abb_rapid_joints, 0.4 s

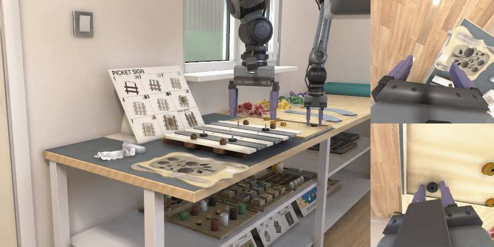R joints 42 93 -125 111 -8 -19 3, 73 -496 20, 0 0 -100, 100 -3 0, 39. L joints 93 68 -125 134 -65 -21 51, 278 306 182, 0 0 -100, 98 -18 0, 94. Torso joints 596. Base. Camera 195 1369 354, 24 -95 -19, -97 -24 0
T_ROB_R: MoveAbsJ [42.5,92.7,-124.7,111.4,-8.2,-19.1,3.1], vmax, fine, tool0;
T_ROB_R: g_MoveTo 39.3;
T_ROB_L: MoveAbsJ [93.1,67.9,-125.0,134.3,-65.0,-20.9,51.3], vmax, fine, tool0;
T_ROB_L: g_MoveTo 94.0;
Set_torso [595.7];
Set_base [0.0,0.0,0.0];

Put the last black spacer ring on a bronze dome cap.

T_ROB_R: MoveAbsJ [42.4,92.5,-124.7,111.2,-8.1,-19.1,3.2], vmax, fine, tool0;
T_ROB_R: g_MoveTo 14.3;
Set_base [0.1,0.1,0.0];
